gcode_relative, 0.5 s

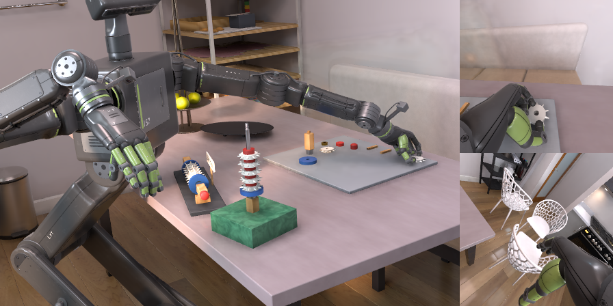R 299 -462 267, 0 0 -100, 94 -35 -1, 96, tips 15 -12 123, 21 106 124, 4 106 125, -13 107 122, -28 104 102. L 739 448 12, 50 -16 -85, -29 -96 1, 20, tips 17 -22 107, 17 -69 108, 7 -44 64, -10 -41 58, -22 -41 52. Base. Camera 816 -1284 604, -35 89 -30, 93 35 -8

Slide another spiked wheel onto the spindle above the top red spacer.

T1 G91 G1 X0.3 Y0.3 Z0.0
T2 G91 G1 X-23.9 Y-38.3 Z54.9 A0.2 B0.0 C-8.7 S5.0
